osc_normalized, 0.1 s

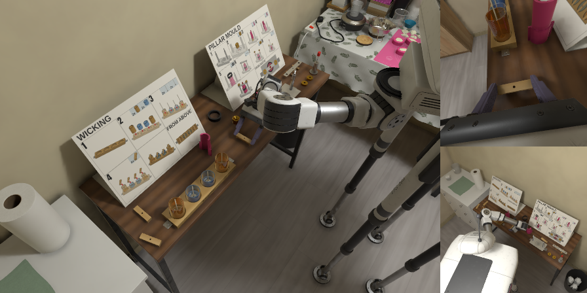R 660 25 32, 24 66 -71, 94 -35 -1, 69. Base. Camera 528 782 961, 18 -58 -79, -96 -30 0

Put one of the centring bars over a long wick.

[0.003, 0.011, 0.093, 0.000, 0.000, 0.000, -0.08, 0.000, 0.000, 0.000]
